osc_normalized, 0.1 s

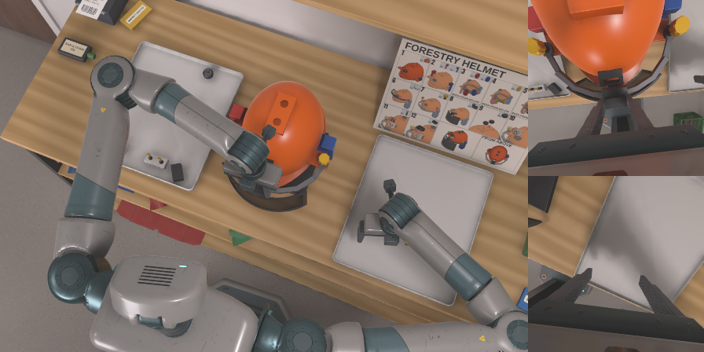R 425 -360 98, 0 0 -100, 25 -97 0, 111. L 424 -20 213, 1 0 -100, -3 -100 0, 48. Base. Camera 28 -255 1657, 28 15 -95, 32 -95 -6

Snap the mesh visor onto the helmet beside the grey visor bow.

[0.000, 0.000, 0.000, 0.000, 0.000, 0.000, -0.73, 0.000, 0.000, 0.000, 0.000, 0.000, 0.000, 0.41, 0.000, 0.000, 0.000]
